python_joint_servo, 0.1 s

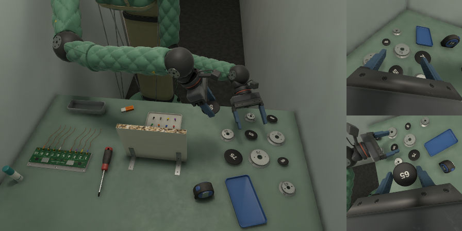R joints 57 -16 -74 74 60 -73 162, 600 534 243, -8 51 -86, 99 15 0, 64. L joints -1 -6 54 116 27 -54 144, 528 698 100, 78 42 -46, 44 -90 -7, 93. Torso joints 856. Camera 1135 583 843, -59 -21 -78, -28 96 -5
right.servo_j([0.994, -0.283, -1.283, 1.294, 1.055, -1.279, 2.827])
right.gripper.move(0.064)
left.servo_j([-0.022, -0.109, 0.937, 2.021, 0.468, -0.935, 2.512])
left.gripper.move(0.093)
torso.move(0.856)

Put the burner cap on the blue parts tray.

right.gripper.move(0.054)
left.servo_j([-0.065, -0.110, 0.861, 2.085, 0.520, -0.974, 2.466])
